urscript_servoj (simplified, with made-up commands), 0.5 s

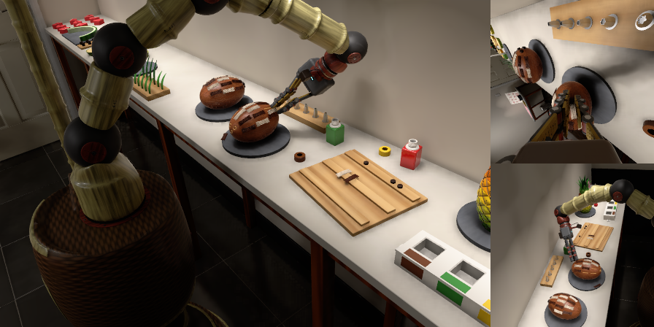R joints 6 31 24 70 30 93 -36, 578 78 953, -49 55 -67, 16 -71 -69, 11. Torso joints 129. Base. Camera 48 -921 1510, 30 77 -55, 90 -43 -11
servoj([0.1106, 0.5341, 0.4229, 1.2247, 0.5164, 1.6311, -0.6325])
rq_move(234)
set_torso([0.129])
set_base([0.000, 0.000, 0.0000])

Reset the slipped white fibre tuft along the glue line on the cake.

servoj([0.1169, 0.5417, 0.4123, 1.2098, 0.5132, 1.6492, -0.6282])
rq_move(238)
set_base([0.000, 0.000, -0.0002])
